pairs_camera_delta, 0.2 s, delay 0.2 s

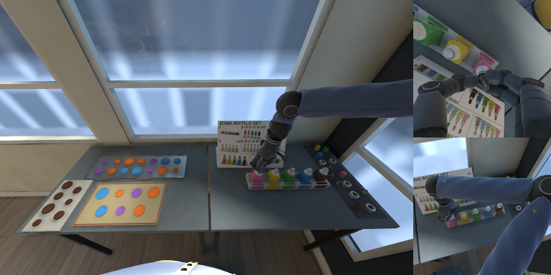R 283 154 710, -2 76 65, -85 32 -41, 10, tips 0 -18 159, 15 15 160, -15 14 160. Base. Camera 1526, 0 -75 -66

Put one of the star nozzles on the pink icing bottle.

position x=-2 y=+7 z=+8 rotation rx=-5.1 ry=-5.6 rz=+6.4 grip=-10 thumb thumb_x=+0 thumb_y=+3 thumb_z=-1 index index_x=+0 index_y=-2 index_z=-1 middle middle_x=+0 middle_y=-1 middle_z=-1 | base forward=+0 left=+0 turn_left=+0.0
